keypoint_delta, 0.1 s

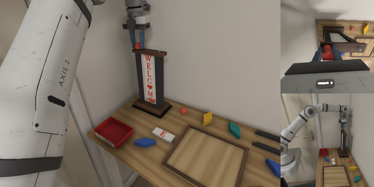R -27 199 716, 0 100 0, 85 0 -52, 35. Base. Camera 526, -5 54 84, 100 8 0

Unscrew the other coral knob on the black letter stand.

R500500501521500519480500479 B500500500
